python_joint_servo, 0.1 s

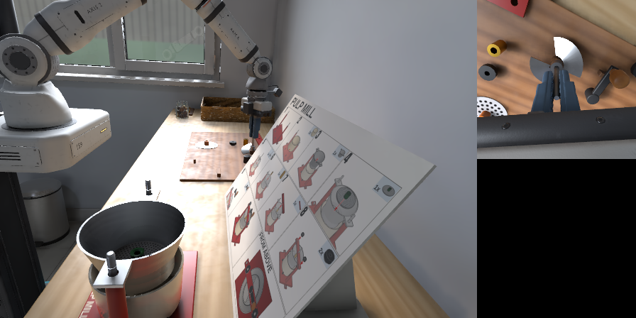R joints -17 49 84 0 46 -16, 657 184 942, 0 0 -100, 54 -84 0, 7. Torso joints 591. Base. Camera 541 -743 1202, 7 93 -36, 100 -5 6
arm.servo_j([-0.298, 0.864, 1.464, 0.004, 0.811, -0.271])
arm.gripper.move(0.007)
torso.move(0.591)
base.move(0.000, 0.000, 0.000)

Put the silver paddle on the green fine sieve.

arm.servo_j([-0.297, 0.858, 1.467, 0.003, 0.814, -0.271])
arm.gripper.move(0.000)
